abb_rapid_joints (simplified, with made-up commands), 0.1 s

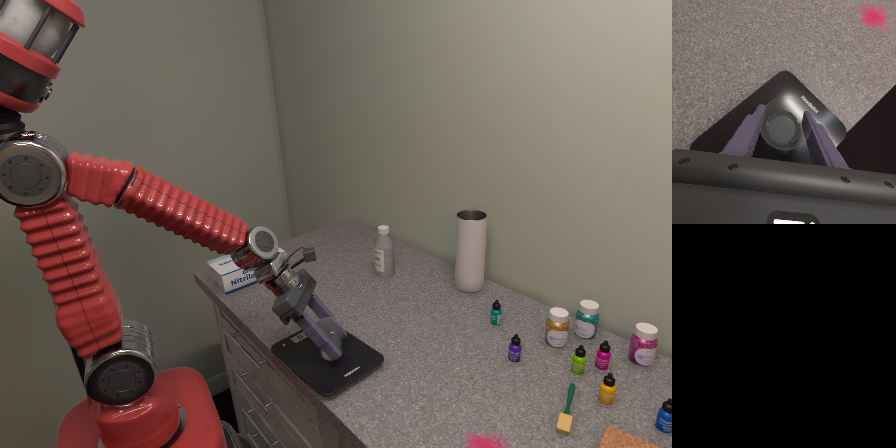R joints 3 -12 142 -45 28 -108, 433 -113 964, 45 -35 -82, -62 -78 0, 57. Camera 100 -861 1578, 40 84 -38, 89 -45 -8
MoveAbsJ [3.2,-11.6,141.8,-45.1,27.7,-108.0], v10, fine, tool0;
g_MoveTo 57.3;

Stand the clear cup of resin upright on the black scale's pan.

MoveAbsJ [3.2,-11.2,142.1,-46.1,27.1,-106.9], v40, fine, tool0;
g_MoveTo 86.3;
